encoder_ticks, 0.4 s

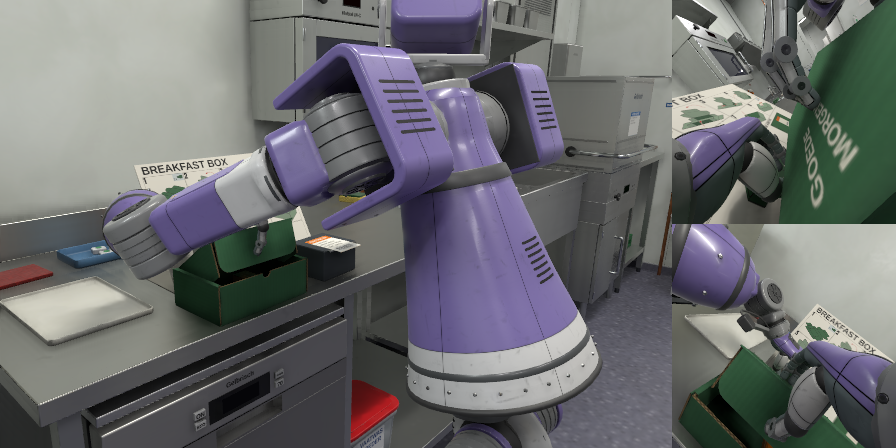R joints 84 26 -84 125 23 -92 81, 440 29 1036, 21 5 -98, 96 19 22, 58, tips 15 9 124, 22 83 125, 4 83 125, -12 83 122. L joints 75 27 -66 65 112 -52 -65, 557 12 957, 4 -34 -94, -20 92 -34, 18, tips 15 -31 124, 21 -63 125, 4 -63 125, -13 -64 121. Torso joints 503. Base. Camera -368 671 1344, 64 -73 -26, -75 -66 1
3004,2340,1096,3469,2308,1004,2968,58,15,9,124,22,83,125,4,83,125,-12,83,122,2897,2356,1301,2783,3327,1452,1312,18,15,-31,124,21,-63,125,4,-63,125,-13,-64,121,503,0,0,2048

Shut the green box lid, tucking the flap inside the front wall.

2968,2350,1026,3495,2168,1013,3018,46,16,15,124,21,82,125,4,83,125,-12,84,122,2897,2357,1302,2785,3326,1454,1312,18,15,-31,125,21,-64,125,4,-63,125,-13,-64,121,503,0,0,2048
